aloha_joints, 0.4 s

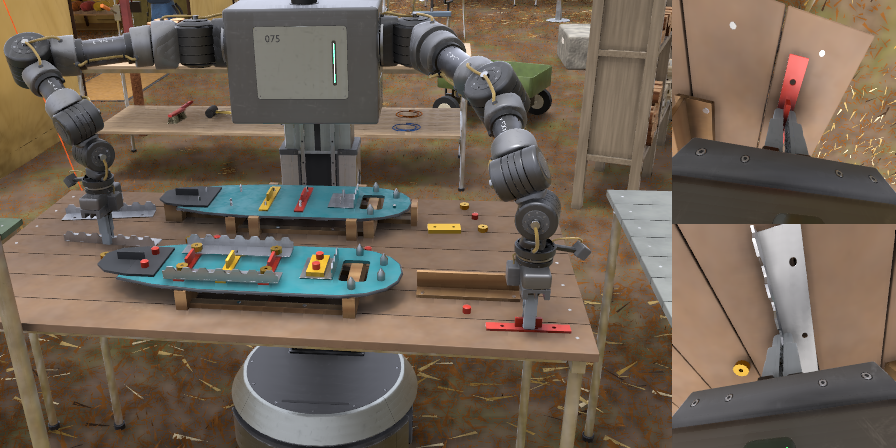R joints 92 72 -122 125 -64 -16 -125, 332 -441 16, 0 0 -100, -100 10 0, 2. L joints 86 29 -124 35 -65 27 13, 638 479 19, 0 0 -100, 100 0 0, 5. Torso joints 729. Base. Camera 1819 291 734, -91 -12 -41, -12 99 -3
[1.500, 0.507, -2.166, 0.604, -1.129, 0.467, 0.225, 0.04, 1.614, 1.262, -2.134, 2.190, -1.125, -0.282, -2.186, 0.02, 0.729, 0.000, 0.000, 0.000]

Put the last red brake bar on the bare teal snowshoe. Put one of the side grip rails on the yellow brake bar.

[1.526, 0.525, -2.153, 0.641, -1.149, 0.449, 0.227, 0.00, 1.647, 1.275, -2.121, 2.216, -1.166, -0.261, -2.166, 0.00, 0.729, 0.000, 0.000, 0.000]
